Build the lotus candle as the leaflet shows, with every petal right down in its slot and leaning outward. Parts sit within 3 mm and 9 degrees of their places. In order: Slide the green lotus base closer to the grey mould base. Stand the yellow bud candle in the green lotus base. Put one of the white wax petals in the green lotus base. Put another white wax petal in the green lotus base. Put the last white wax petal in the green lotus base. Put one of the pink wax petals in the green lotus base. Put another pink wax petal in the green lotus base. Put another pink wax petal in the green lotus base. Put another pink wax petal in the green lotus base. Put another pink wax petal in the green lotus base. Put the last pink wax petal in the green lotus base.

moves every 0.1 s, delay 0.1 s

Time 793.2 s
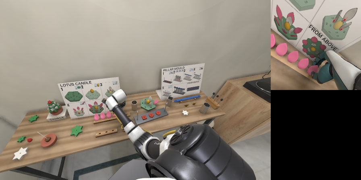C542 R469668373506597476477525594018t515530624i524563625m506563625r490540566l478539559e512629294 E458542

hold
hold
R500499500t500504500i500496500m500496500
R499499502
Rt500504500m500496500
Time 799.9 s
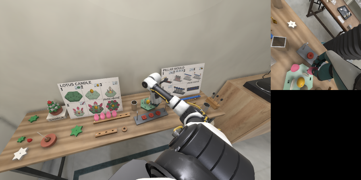C542 R536658383483592535541539417001t515538624i524555625m506555625r490543556l478542551e566608315 E458542

R499518499
R500510499
R500505499
hold
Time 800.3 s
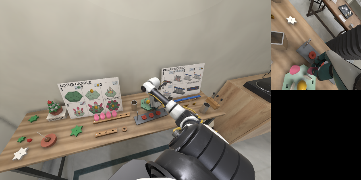C542 R536664383483592535541539418001t515538624i524555625m506555625r490543556l478542551e563611313 E458542

R499499499
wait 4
R500499498501498500500
R500500498
R500502499
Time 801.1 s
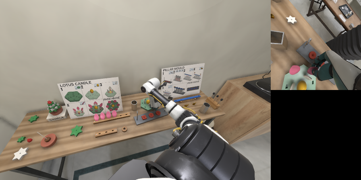C542 R536664382482592536542540419001t515538624i524555625m506555625r490543556l478542551e564611312 E458542

R500504499
R500504499
R499505499
R499505500
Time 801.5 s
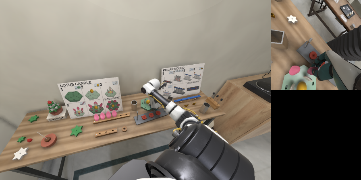C542 R536666382482592536542540419001t515538624i524555625m506555624r490543556l478542551e562613312 E458542

R499503500
hold
hold
hold
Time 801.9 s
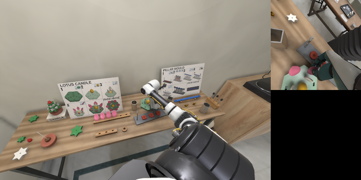C542 R536668383482592536542540419001t515538624i524555625m506555624r490543556l478542551e562613312 E458542

Rt500507498i499497499m500497499
R499499500t501500500i500499500m500499500
Rt500498500i500502500m500502500
Rt500496500i500504500m500504500
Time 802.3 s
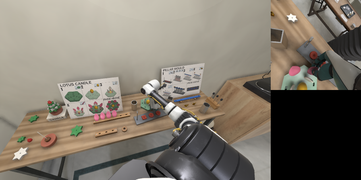C542 R536667383482592536542540419003t515537624i524555625m506555625r490543556l478542551e562613312 E458542

R499499499t500494500i500508500m500508500r500499502l500499501
Rt500494500r500498506l501497503
Rr500499504l501498505
Rt500499500r500497504
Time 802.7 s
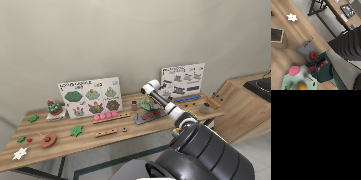C542 R536668382482592536542540419016t515531624i524562625m506563625r490541559l479540553e562613312 E458542

R500496498r500499505l500500502
R500494498l500500503
R501490496
R502484494r500500502l500500503
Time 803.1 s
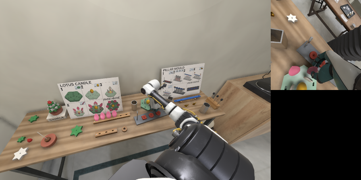C542 R536666382482592536542540419018t515530624i524563625m506563625r490540564l479539557e564612312 E458542

R502472493r500500501
R499462493500503500500
R486457494500514501500
R471459494500525503500
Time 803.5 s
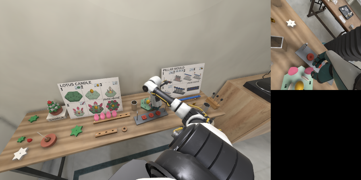C542 R536654380484591537539540417017t515531624i524563625m506563625r490540566l478539559e572603315 E458542

R462469495500532505500
R459482495500534506500
R458491495499535505500
R459494495499535504500
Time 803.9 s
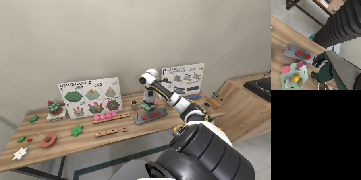C542 R521644378496591542495542409017t515531624i524563625m506563625r490540566l478539559e564606318 E458542

R458496495499535503500
R458498495499535503500
R459499495499534502500
R460499495500534501500
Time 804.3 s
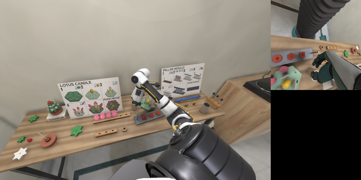C542 R505643376513592538449539423017t515531624i524563625m506563625r490540566l478539559e547615317 E458542

R460498496500534500500
R459498496501534499500
R459498496502534500500
R459499495502535500500
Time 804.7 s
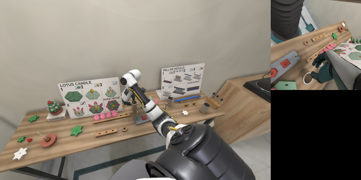C542 R488643374530592526418539458017t515531624i524563625m506563625r490540566l478539559e527621313 E458542

R461498495502534500500
R461498495503534500500
R461498496503535500500
R461498496503535500500
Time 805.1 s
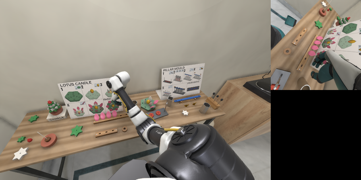C542 R472643372539591511408539504017t515531624i524563625m506563625r490540566l478539559e508621306 E458542

R461499496503534499500
R462500496503534499500
R462501496503535499500
R462503496503534498500
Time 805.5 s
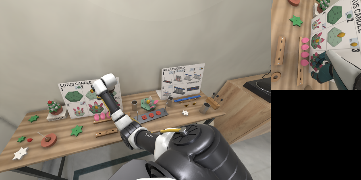C542 R456643371541591493423539550017t515531624i524563625m506563625r490540566l478539559e491617301 E458542

R462507496503534498500
R464514496502534498500
R468528497502530498500
R475539497502524498500
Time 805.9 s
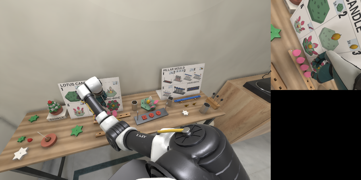C542 R440648369535590475458539582017t515531624i524563625m506563625r490540566l478539559e479609299 E458542

R487540494501514499500
R498534492
R503524491
R503515493
